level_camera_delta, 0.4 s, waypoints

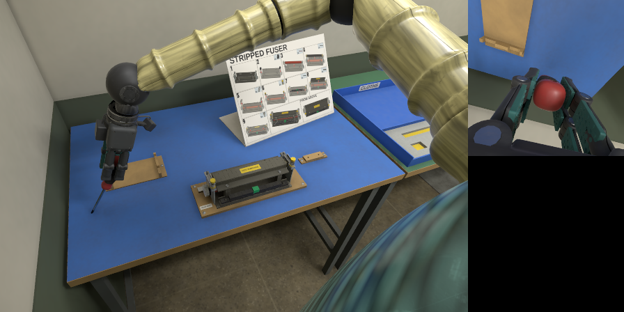R -285 525 496, -34 93 -14, 38 0 -92, 32. Base. Camera 671, 2 69 72, 100 -3 0

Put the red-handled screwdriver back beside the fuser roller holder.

R557571523510501474497 B500500500
